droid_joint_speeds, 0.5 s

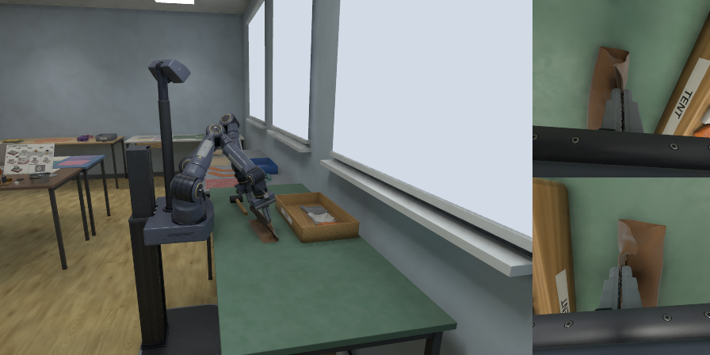R joints -64 72 -81 123 -95 -51 15, 434 -154 110, 28 6 -96, -93 -22 -29, 2. L joints -3 44 39 123 -78 57 20, 381 45 126, 28 7 -96, 93 22 29, 2. Torso joints 595. Base. Camera 144 -1588 688, 19 95 -25, 98 -19 0

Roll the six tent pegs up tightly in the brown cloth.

[0.00, -0.03, 0.05, 0.16, 0.22, 0.08, -0.25, 1.00, -0.13, 0.05, -0.06, 0.12, -0.17, 0.00, 0.30, 0.98, 0.000, 0.000, 0.000, 0.000]
